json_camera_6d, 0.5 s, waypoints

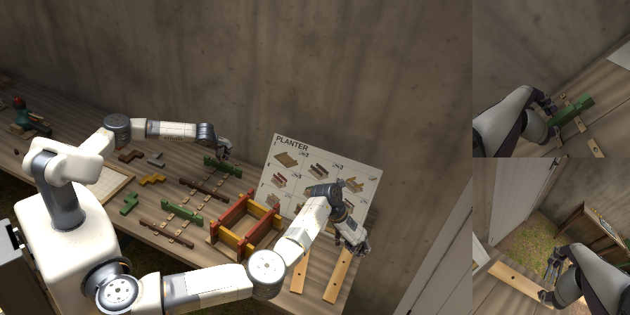R 358 285 1228, -2 76 65, 88 33 -35, 54, tips 15 12 124, 24 81 125, 6 81 125, -10 40 66, -22 39 59. L -59 8 1664, -3 77 64, -52 53 -66, 24, tips 15 -27 125, 24 -67 126, 7 -66 125, -10 -40 66, -21 -39 59. Base. Camera 1994, 2 -77 -64
{"right": {"position": [0.358, 0.285, 1.228], "rotation": [0.480, -0.560, 0.676, 0.877, 0.327, -0.352], "gripper": 0.054, "thumb": [0.015, 0.012, 0.124], "index": [0.024, 0.081, 0.125], "middle": [0.006, 0.081, 0.125], "ring": [-0.010, 0.040, 0.066], "little": [-0.022, 0.039, 0.059]}, "left": {"position": [-0.059, 0.008, 1.664], "rotation": [0.852, 0.354, -0.386, -0.523, 0.534, -0.664], "gripper": 0.024, "thumb": [0.015, -0.027, 0.125], "index": [0.024, -0.067, 0.126], "middle": [0.007, -0.066, 0.125], "ring": [-0.010, -0.040, 0.066], "little": [-0.021, -0.039, 0.059]}, "base": [0.000, 0.000, 0.000]}

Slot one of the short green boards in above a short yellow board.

{"right": {"position": [0.358, 0.284, 1.227], "rotation": [0.479, -0.560, 0.676, 0.877, 0.327, -0.351], "gripper": 0.054, "thumb": [0.015, 0.012, 0.124], "index": [0.024, 0.081, 0.125], "middle": [0.006, 0.081, 0.125], "ring": [-0.010, 0.040, 0.066], "little": [-0.021, 0.040, 0.059]}, "left": {"position": [-0.058, 0.007, 1.674], "rotation": [0.876, 0.328, -0.354, -0.481, 0.551, -0.682], "gripper": 0.024, "thumb": [0.015, -0.027, 0.125], "index": [0.024, -0.067, 0.126], "middle": [0.007, -0.066, 0.125], "ring": [-0.010, -0.040, 0.066], "little": [-0.022, -0.039, 0.058]}, "base": [0.000, 0.000, 0.000]}
